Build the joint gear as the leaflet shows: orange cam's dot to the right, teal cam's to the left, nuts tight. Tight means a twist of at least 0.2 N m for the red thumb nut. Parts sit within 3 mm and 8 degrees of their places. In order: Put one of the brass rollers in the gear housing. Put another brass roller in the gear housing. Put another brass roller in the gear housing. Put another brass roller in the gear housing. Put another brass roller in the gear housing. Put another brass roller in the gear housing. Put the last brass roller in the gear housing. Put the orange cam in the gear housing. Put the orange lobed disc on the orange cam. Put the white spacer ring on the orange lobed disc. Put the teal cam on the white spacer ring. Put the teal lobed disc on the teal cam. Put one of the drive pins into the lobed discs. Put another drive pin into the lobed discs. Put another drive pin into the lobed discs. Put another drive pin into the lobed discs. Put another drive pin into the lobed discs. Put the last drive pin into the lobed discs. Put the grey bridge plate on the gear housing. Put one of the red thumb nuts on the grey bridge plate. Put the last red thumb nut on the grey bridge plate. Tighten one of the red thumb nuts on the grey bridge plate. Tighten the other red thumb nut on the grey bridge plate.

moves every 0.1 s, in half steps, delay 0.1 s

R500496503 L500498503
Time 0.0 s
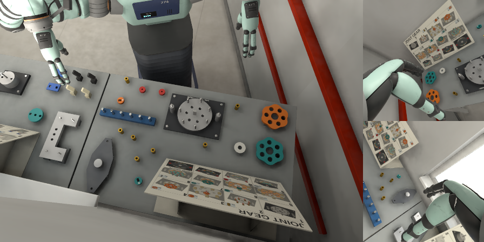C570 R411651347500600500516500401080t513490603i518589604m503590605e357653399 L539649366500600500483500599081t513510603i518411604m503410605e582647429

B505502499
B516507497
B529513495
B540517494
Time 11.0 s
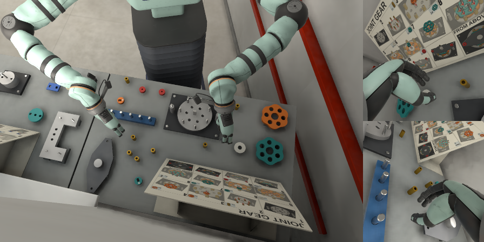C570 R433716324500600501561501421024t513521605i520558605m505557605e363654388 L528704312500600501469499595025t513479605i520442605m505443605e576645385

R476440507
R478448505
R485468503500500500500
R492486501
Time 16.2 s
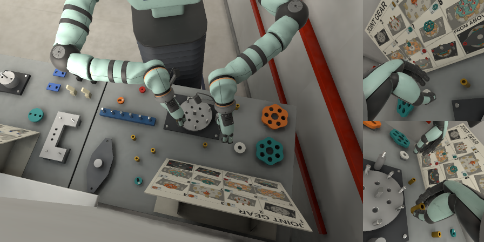C570 R491708329499600499556500417008t513529604i521550605m505549605e404661364 L529703313500600501469499595025t513479605i520442605m505443605e576645385

R512508510501492498500
R502504504
hold
R499498502498500499500
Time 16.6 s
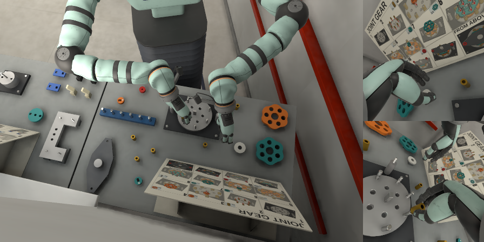C570 R495710331500600500561500421008t513529604i521550605m505549605e407662364 L528703313500600501469499595025t513479605i520442605m505443605e576645385

hold
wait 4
R497496503
hold
R499498502
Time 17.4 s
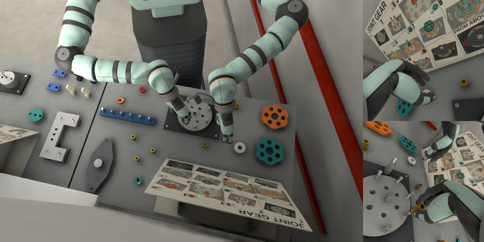C570 R494710331500600499561499421008t513529604i521550605m505549605e406663364 L528703313500600501469499595025t513479605i520442605m505443605e576645385

hold
hold
R499502504496500499500
R498508506490500497500
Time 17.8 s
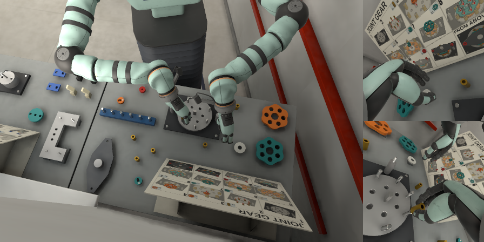C570 R494710331500600499561499421008t513529604i521550605m505549605e406663364 L528703313500600501469499595025t513479605i520442605m505443605e576645385

R496508505
R497508503
R500512503
R500516503e503504500
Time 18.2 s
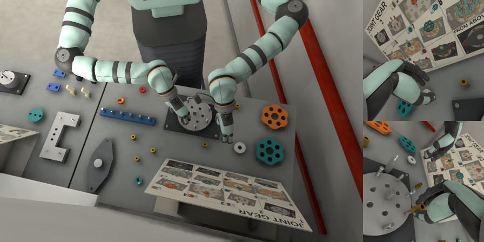C570 R494712332502600495561495421008t513529604i521550605m505549605e405665365 L528703313500600501469499595025t513479605i520442605m505443605e576645385

R499520502
R499522502
R500518503
R499514502t501505499m500497499
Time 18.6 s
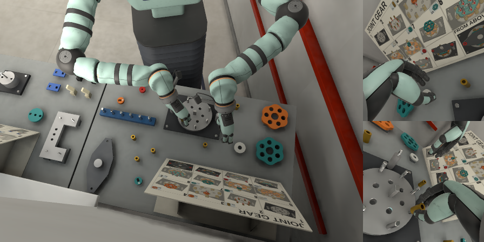C570 R494717332502600495561495421008t513529604i521550605m505549605e406667365 L529703313500600501469499595025t513479605i520442605m505443605e576645385

R499508502t500502500i500499500m500499500
R500504503t500499500i500501500m500501500
Ri500502500m500502500
Rt500498500i500502500m500502500
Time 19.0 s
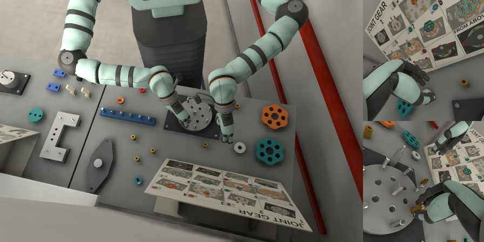C570 R494720332502600495561495421009t513528605i521550606m505550606e406669366 L528703313500600501469499595025t513479605i520442605m505443605e576645385

Rt500498500i500503500m500503500
Rt500494500i500505500m500506500
Ri500505500m500506500
Ri499504500
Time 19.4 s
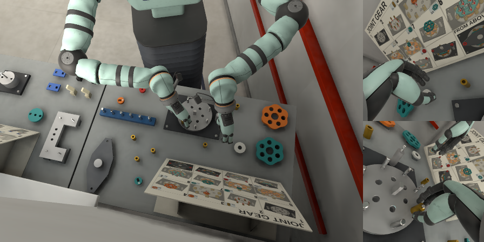C570 R494720332502600495561495421018t512524605i521555605m505555606e406669366 L528703313500600501469499595025t513479605i520442605m505443605e576645385

hold
R499496502
R499486502
R497474503
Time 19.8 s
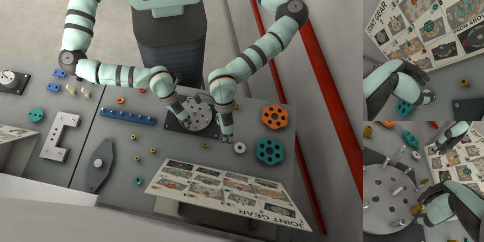C570 R494720332502600495561495421024t512521604i520558605m505558606e406669366 L528703313500600501469499595025t513479605i520442605m505443605e576645385

R497472500
R492472494500504500500 L499496502
R474478481502512501500 L494492501498502499500
R454484465502518501500 L487492500498506499500
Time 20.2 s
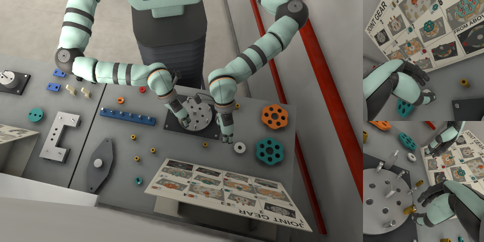C570 R492714330502600495559495419024t512521604i520558605m505558606e405666365 L528703313500600500470499595025t513479605i520442605m505443605e576645385

R435490449502522501500 L473510496500510500500
R423496439502524501500 L458532491500514500500
R418500435503526500500 L449552489500516500500
R418502435503526500500 L449562489500516500500e456538484
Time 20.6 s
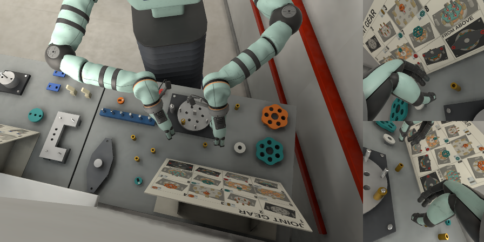C570 R478713318500600497544497410024t512521604i520558605m505558606e398663366 L521708311500600500478500598025t513479605i520442605m505443605e572648383

R418504435502526501500 L465552495499512502500
R420506437502526501500 L484532500497508500500
R428508443500524500500 L496514502
R437512451500522500500 L500502503
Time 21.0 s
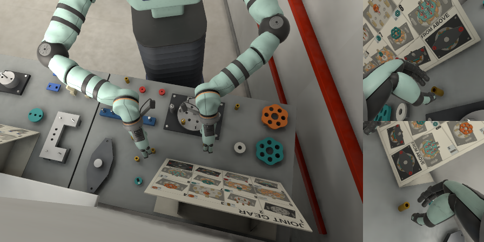C570 R459715303500600499525499403024t512521604i520558605m505558606e392662368 L515719309500600500486500599025t513479605i520442605m505443605e566654381

R457514467500518500500
R477514484500512500500
R492506494500506500500
Re508496496
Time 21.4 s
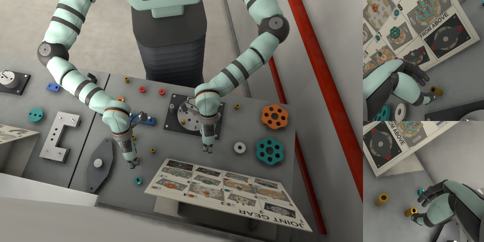C570 R451719296500600500514500401024t512521604i520558605m505558606e392663369 L515719309500600500486500599025t513479605i520442605m505443605e566655381

hold
hold
R500498503 L500498503
hold
hold
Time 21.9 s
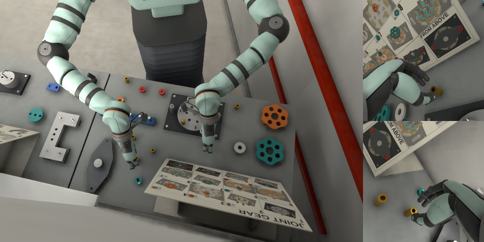C570 R451719296500600500513500401024t512521604i520558605m505558606e392663368 L515719309500600500486500599025t513479605i520442605m505443605e565655381

R503496503
hold
hold
hold
L500506503500502500500
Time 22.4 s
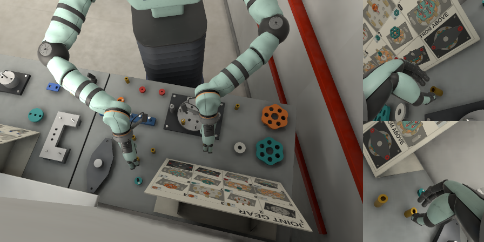C570 R451719296500600500513500401024t512521604i520558605m505558606e392663368 L515719309500600500486500599025t513479605i520442605m505443605e565655381

L502516504
R500498503 L502522504
L500522503t500497500i500502500m500503500
L500514503t500494500i500505500m500505500
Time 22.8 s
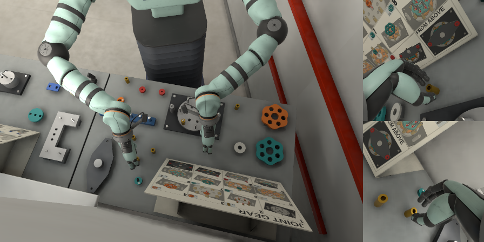C570 R451719296500600500513500401024t512521604i520558605m505558606e392663368 L515723309500600500487500599024t513479605i520442605m505443605e565657381

L500504503m500505500
L500500503t500495500i500505500m500505500
Lt500495500i500505500m500505500
Lt500495500i500505500m500505500
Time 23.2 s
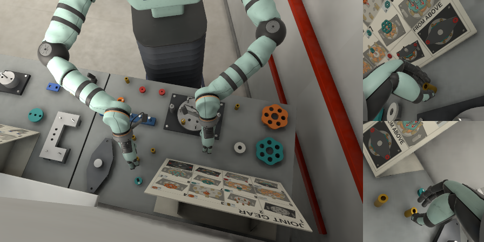C570 R451719296500600500513500401024t512521604i520558605m505558606e392663368 L515725309500600500487500599012t513473605i520448605m505449605e564658382

Lt500500499i500505500m500501500
Lt500496498i499501499m500502498
Lt501491497i499502499m500504498
L500496503t501492498i499501499m500502499
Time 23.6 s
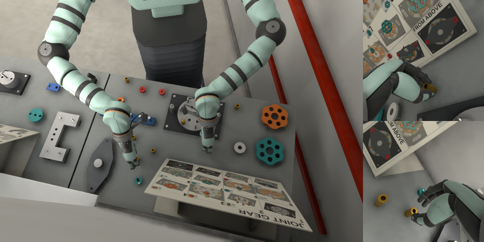C570 R451719296500600500513500401024t512521604i520558605m505558606e392663368 L515725309500600500487500599010t513473604i520450605m506451605e564658382

L500488503t500494499
L501478506i499503499
L503466515500502500500m500503499
L506456528500506500500
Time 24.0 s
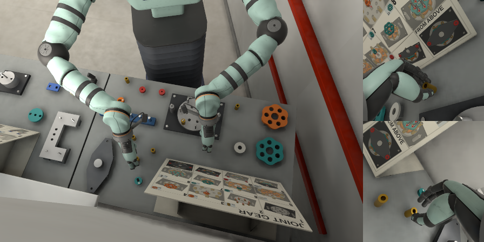C570 R451719296500600500513500401024t512521604i520558605m505558606e392663368 L515722310500600500487500599009t513471604i520449605m506450605e565657382

L509450549500508500500t501494498
L511448569502508501500t501493498i500504499m499504498
L514450581502510501500t501492498e555462524
L513456585500510500500e552462528
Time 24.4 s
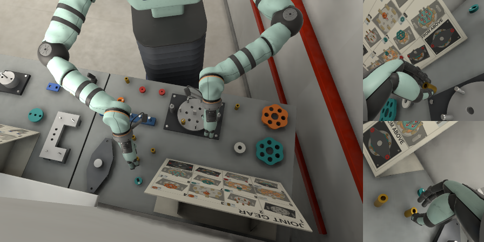C570 R451719296500600500513500401024t512521604i520558605m505558606e392663368 L517712322500600499493501600009t513471604i520450605m505451605e575651385

L513466585501510498500
L514474581503510500500
L509492567503508500500
L506510546503506500500
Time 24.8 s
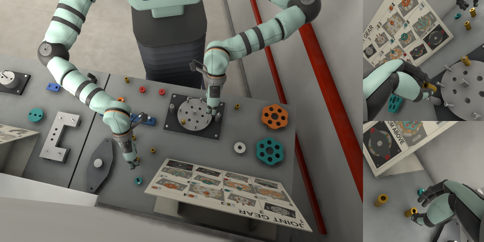C570 R451719296500600500513500401024t512521604i520558605m505558606e392663368 L519705339500600499501501600008t513471604i521449606m505451605e586644392

L504518527503504500500
L501518511t500495498m500503499
L499510504500502500500t500496499m500502500
L500500503500502500500
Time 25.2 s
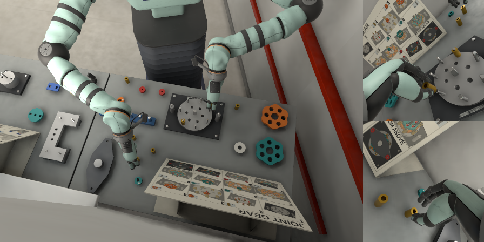C570 R451719296500600500513500401024t512521604i520558605m505558606e392663368 L520709344500600500503500600008t513471604i521450606m505451605e588646394

L500496503i499503499
Lt500495498
hold
hold
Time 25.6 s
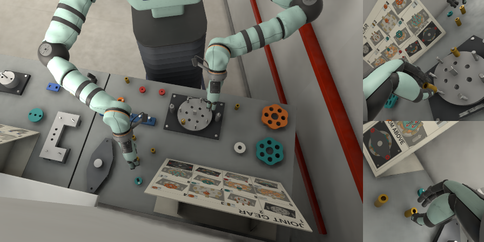C570 R451719296500600500513500401024t512521604i520558605m505558606e392663368 L520709344500600500504500600009t513471604i520450605m505451606e589646394

L499498502
hold
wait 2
L500502503493500496500
L501508506487500494500
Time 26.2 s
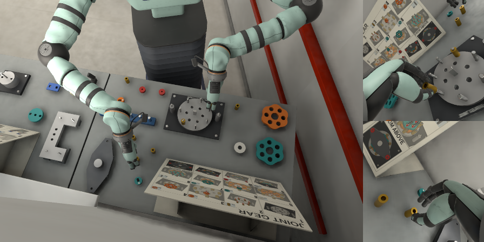C570 R451719296500600500513500401024t512521604i520558605m505558606e392663368 L520710344500600500504500600009t513471604i520450605m505451606e588646394

L499508507
R500498503 L499508504497500500500
R500506503 L499512502
R499514504 L500516503
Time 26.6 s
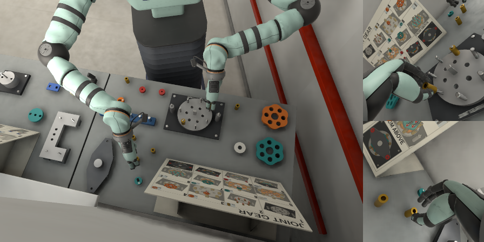C570 R451719296500600500513500401024t512521604i520558605m505558606e392663368 L520712344502600494504506600009t513471604i520450605m505451606e588649394

R499520504 L500520503
R500520503t500503500i500497500m500496500 L499522502
R500514503t500505500i500495500m500494500 L499518502
R500506503t500505500i500495500m500494500 L500514503t500497499
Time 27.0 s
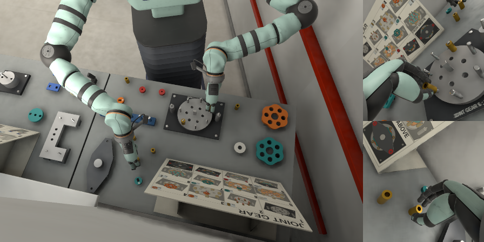C570 R451724296500600500513500401023t512522604i520557605m505557606e393665369 L520717344502600494504506600009t513471604i520450605m505451606e588653394

Rt500505500i500494500m500494500 L500510503t500499500i500501500m500501500
Rt500504500i500494500m500494500 L500504503t500501500i500499500m500499500
Rt500504500i500494500m500494500 Lt500501500i500498500m500498500
Rt500502499i500498499m500498499 Lt500502500i500498500m500498500
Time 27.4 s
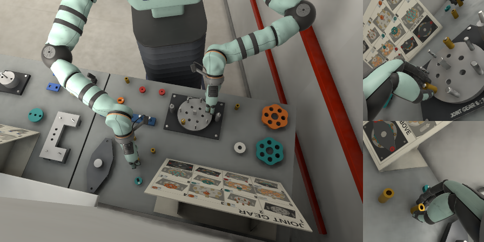C570 R451725296500600500513500401011t513527605i520551606m505550606e393666369 L520720344502600494504506600010t512473604i520449606m505451606e588655394

Rt501507498i499498499m500498498 Lt500502500i500497500m500497500
Rt501510496i499497498m500497497 Lt500505500i500494500m500493500
Rt501509497
Ri499495499m500495498 Lt500504500
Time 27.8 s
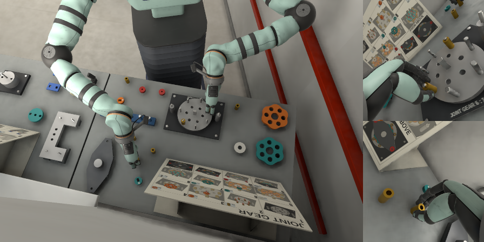C570 R451725296500600500513500401008t513528604i520550605m505549605e393666369 L520720344502600494504506600017t512475604i520445606m505446606e588655394

hold
R500494503 L500494503
R500488503 L500484503
R502478507500496500500 L499474502e498480496
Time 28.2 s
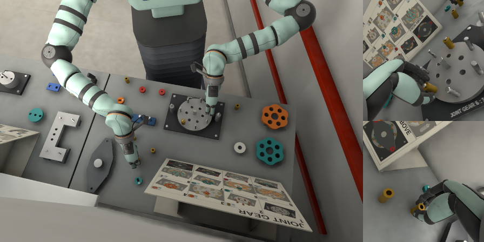C570 R451725296500600500513500401008t513528604i520550606m505549605e393666369 L520720344502600494504506600024t512479604i520442606m505442606e588655394

R510470516500490500500 L499472502500496500500
R523464529500484500500 L505470504500490500500
R540460546500480500500 L513464503502480501500
R554460557500476500500 L523464503503472500500
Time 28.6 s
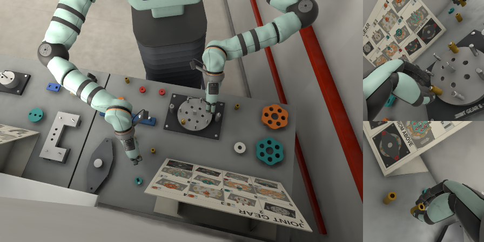C570 R454719300500600500521500402008t513528604i520549606m505548605e391663369 L520714344502600494500506600024t512479604i520442606m505442606e588651394

R567464557500472500500 L536472506503470500500
R579470552502472501500e527486486 L548486508503468503500
R587474546502472501500 L559498510503466503500
R592478542500472500500 L566508511502466501500
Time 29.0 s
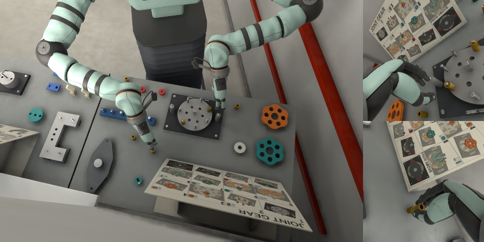C570 R468712312500600500539500408008t513528604i520549606m505548605e393660367 L528709345502600497478504597024t512479604i520442606m505442606e590646395

R593482538501472498500 L566516511502466501500
R593482535501472498500 L561522511502466501500
R592484537500470500500t499508498 L552528509502468501500
R583490535500472500500 L539530506502472501500
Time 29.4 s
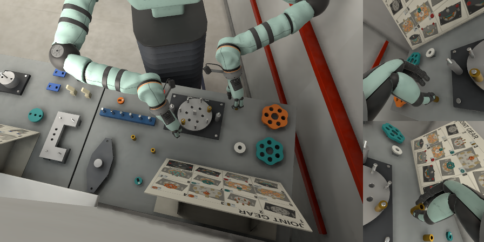C570 R489708320500600500558500419008t513528604i520549606m505548605e405660363 L542713347501600498453502588024t512479604i520442606m505442606e595647401

R568498527500476497500 L522524505502480501500
R549504519500482497500 L507516504503488500500
R524506512500490500500 L499506502
R505506507500494500500
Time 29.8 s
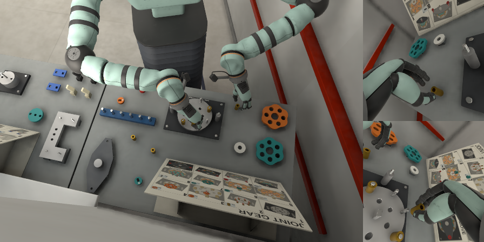C570 R505708326500600500572500431008t512528604i520549606m505548605e416661362 L548719348500600500439500579024t512479604i520442606m505442606e596649402

L497496503498500499500
L497496503
R499498502
hold
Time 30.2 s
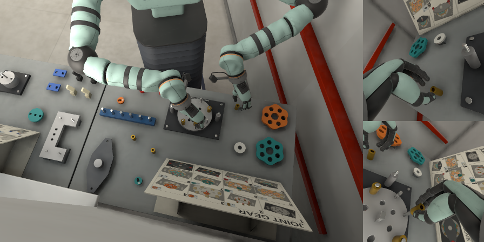C570 R506710326500600500574501433008t512528604i520549606m505548605e417662362 L548719348500600500439500579024t512479604i520442606m505442606e595650401

R497500500500500497500
R494504501500500490500
R495508503500502487500
R496508502
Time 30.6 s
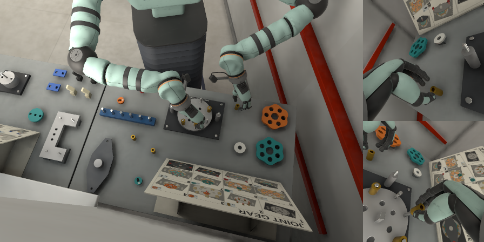C570 R506711326503600501574498433008t512528604i520549606m505548605e416663363 L548719348500600500439500579024t512479604i520442606m505442606e595650401

R497508500 L499500502
R499512502 L499510502e497502495
R500518503 L497518503
R499522502 L496520502
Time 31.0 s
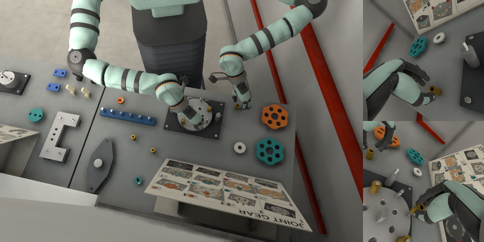C570 R506714326506600501574496432008t512528604i520549606m505548605e415666363 L548720348500600500439500579024t512479604i520442606m505442606e595650401

R497520503 L499518502t501495500i500506500m501506499
R497518503t501508498m500497499 L499510502
R499514502t501505499i500497499m500498499 L499504502t500495500i500506499m500506499
R499506502t500501500i500499500m500499500 Lt500496500i500506500m500505500
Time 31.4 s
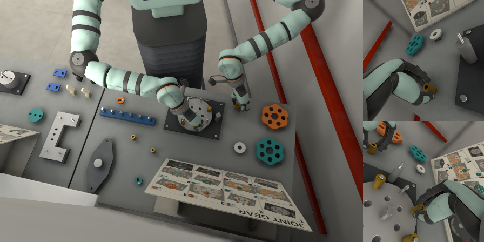C570 R506719326506600501574496432008t512528604i520549606m505548605e415669364 L548725348500600500439500579017t513476604i520446606m506446605e594652400

R499502502t500499500i500501500m500501500 Lt500496500i500505500m500504500
Rt500499500i499502500m500502500 Lt500501500i499505500m500499500
Rt500498500i499503500 Li499505500m500499500
Rt500498500i500503500m500503500 Lt500495499i499502499m500503499
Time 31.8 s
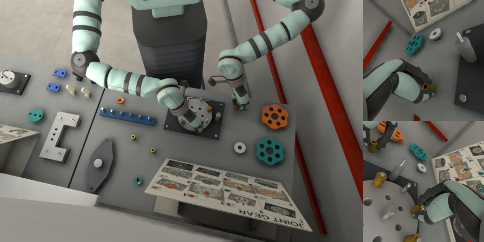C570 R506720326506600500574496432011t512526605i520550606m505550606e416670365 L548725348500600500439500579011t513474605i520451606m506449605e594653400

Rt500493500i500508500m500508500 Lt501491498m500504499
Rt500495500i500506500 Lt501494499
R497496503t500497500
L497496503t500495499i500502500
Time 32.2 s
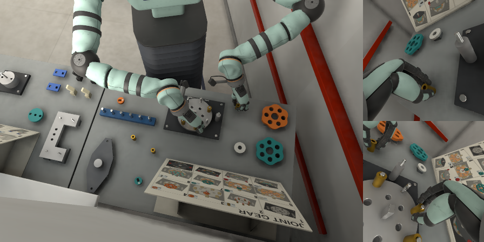C570 R506720326506600501574496432023t512521605i520557606m505556606e416670365 L548725348500600500439500579009t513473604i520452605m506450605e594653400

R497496503 Lt500494498i500503499
L497496503
Lm499504498
hold
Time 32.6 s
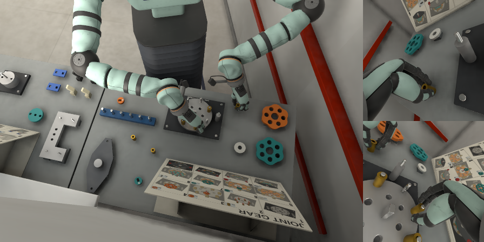C570 R506720326506600500574496432025t512520605i519558606m505558606e415670365 L548725348500600500439500579009t513472604i520453605m506450605e594653400

R497496503
R497488503
R497476503
R493470499 L499488502
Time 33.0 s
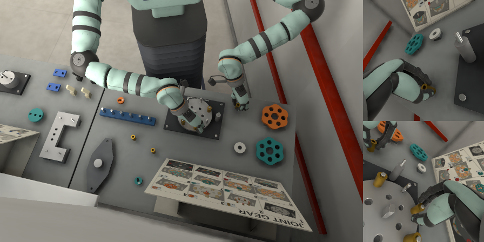C570 R505719326506600500574496432025t512520605i519558606m505558606e415670364 L548725349500600500439500579008t513472604i520453605m505450605e594653400

R487470494500502500500 L497478500
R466476482500504503500 L487462497500502500500t499495499i500501500
R440484469500508503500e464478499 L476446491500506500500
R422492462500510503500 L458436479500508500500
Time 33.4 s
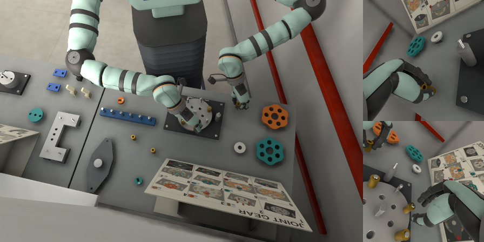C570 R502714324505600500572497431025t512520605i519558606m505558606e412666364 L547721348500600500439500579008t513472604i520453605m505450605e594650400

R412498456500510503500 L437432469500508500500
R407504452500510503500 L427438463500508500500
R407506452499510504500 L421444461500510500500
R415510456499510504500 L422460462500510500500t499494498
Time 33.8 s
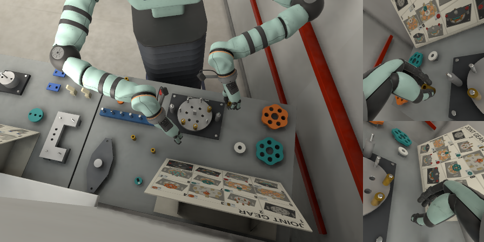C570 R483714314503600500567498426025t512520605i519558606m505558606e401663365 L535707341500600500444500583008t513472604i521453605m505450605e587644393

R425514462500508503500 L428476464499510502500t499493498m500505499
R449514474500506503500 L445502473499510502500t499492497i499502499m500505498
R473514488499506502500 L464528484498508499500t499493498m500506498
R490510497 L482536493497506500500t499493498
